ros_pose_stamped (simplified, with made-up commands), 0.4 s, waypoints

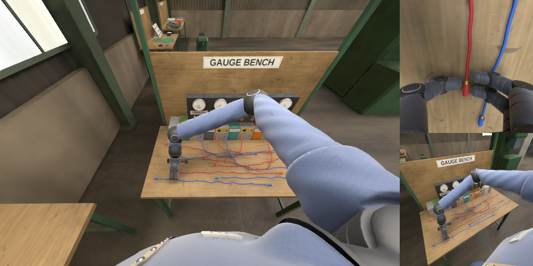R 586 100 3, -7 14 -99, -98 15 9, 17, tips 0 -20 157, 15 19 159, -15 19 160. Base. Camera 137 -15 883, 67 -9 -74, -14 -99 0
pose: {position: {x: 0.5857, y: 0.1000, z: 0.0030}, orientation: {x: -0.647, y: 0.759, z: 0.075, w: 0.020}}
gripper: {position: 0.0168}
thumb: {thumb_x: 0.0000, thumb_y: -0.0203, thumb_z: 0.1574}
index: {index_x: 0.0152, index_y: 0.0192, index_z: 0.1594}
middle: {middle_x: -0.0152, middle_y: 0.0188, middle_z: 0.1596}
base: {forward: 0.0000, left: 0.0000, turn_left: 0.000}

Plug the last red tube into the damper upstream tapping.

pose: {position: {x: 0.5852, y: 0.1000, z: 0.0009}, orientation: {x: -0.647, y: 0.759, z: 0.075, w: 0.019}}
gripper: {position: 0.0000}
thumb: {thumb_x: 0.0000, thumb_y: -0.0093, thumb_z: 0.1527}
index: {index_x: 0.0152, index_y: 0.0097, index_z: 0.1557}
middle: {middle_x: -0.0152, middle_y: 0.0095, middle_z: 0.1561}
base: {forward: 0.0002, left: 0.0000, turn_left: 0.001}
